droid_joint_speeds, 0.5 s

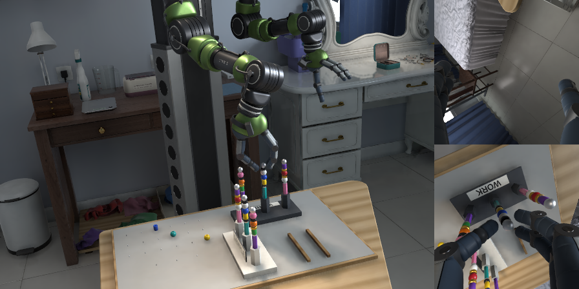R joints 1 26 58 -21 -100 -54, 605 -247 170, 14 19 -97, 61 76 24, 19, tips 0 -19 146, 12 18 147, -12 17 147. L joints 0 -18 119 -2 -100 -3, 438 224 246, 66 0 -76, -75 6 -65, 126, tips 0 75 145, 12 -74 147, -12 -74 147. Torso joints 820. Base. Camera 1452 -957 670, -77 52 -37, 59 81 -9

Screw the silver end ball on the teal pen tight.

[0.01, -0.09, 0.14, 0.08, 0.84, -1.91, 0.85, 0.000, 0.000, 0.000, 0.000, 0.000, 0.000, 0.000, 0.000, 0.000, 0.00, 0.00, 0.00, 0.00, 0.00, 0.00, 0.00, 0.000, 0.000, 0.000, 0.000, 0.000, 0.000, 0.000, 0.000, 0.000, 0.000, 0.000, 0.000, 0.000]
